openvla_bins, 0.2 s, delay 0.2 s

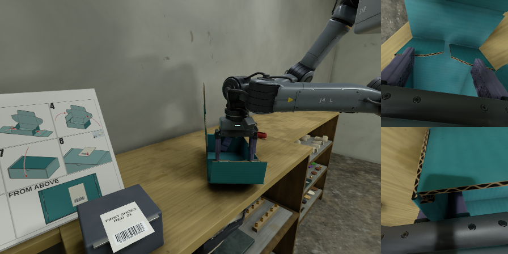R 147 89 854, -34 88 32, -6 32 -95, 16. L 137 91 601, 2 96 29, -100 0 7, 93. Base. Camera 349, -1 -96 -28

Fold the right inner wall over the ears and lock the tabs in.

128 128 128 128 128 128 30 128 108 117 133 94 146 146 128 128 128
